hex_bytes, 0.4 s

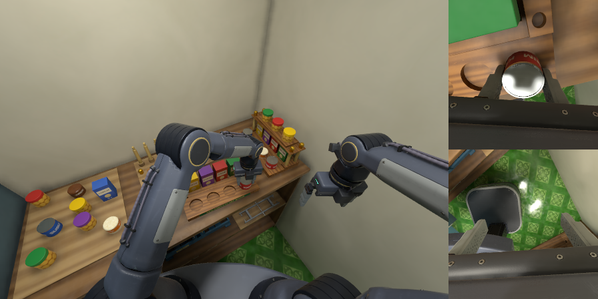R 292 494 254, 0 100 0, 100 0 -1, 110. L 94 679 447, 0 100 0, 99 0 12, 53. Base. Head 1 46. Camera 726, 0 73 69, 100 0 0

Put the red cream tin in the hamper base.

8008008008008008000008007FE8238077FC7FF609800800800800800
